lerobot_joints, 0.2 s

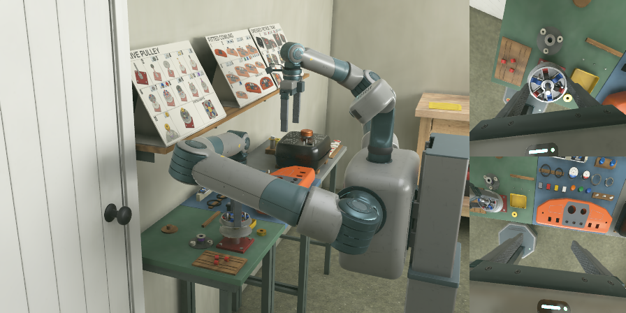R joints 149 63 -113 108 -56 111 -133, 433 -404 1154, 0 0 -100, 0 -100 0, 128. L joints 105 7 -97 101 -76 82 -58, 508 -78 905, 0 0 -100, 50 -87 0, 94. Torso joints 580. Camera -115 1371 1632, 38 -87 -31, -92 -40 0
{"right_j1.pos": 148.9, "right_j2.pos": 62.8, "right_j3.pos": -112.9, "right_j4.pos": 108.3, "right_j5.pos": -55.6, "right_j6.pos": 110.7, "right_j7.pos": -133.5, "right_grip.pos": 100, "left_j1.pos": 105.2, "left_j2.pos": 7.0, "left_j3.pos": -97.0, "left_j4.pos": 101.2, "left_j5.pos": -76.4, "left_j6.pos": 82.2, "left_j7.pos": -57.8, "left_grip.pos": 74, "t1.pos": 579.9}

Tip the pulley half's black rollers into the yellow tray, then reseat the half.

{"right_j1.pos": 149.0, "right_j2.pos": 62.7, "right_j3.pos": -112.8, "right_j4.pos": 108.1, "right_j5.pos": -55.6, "right_j6.pos": 110.8, "right_j7.pos": -133.5, "right_grip.pos": 100, "left_j1.pos": 108.3, "left_j2.pos": 7.1, "left_j3.pos": -95.3, "left_j4.pos": 99.8, "left_j5.pos": -73.0, "left_j6.pos": 84.2, "left_j7.pos": -59.1, "left_grip.pos": 66, "t1.pos": 578.8}
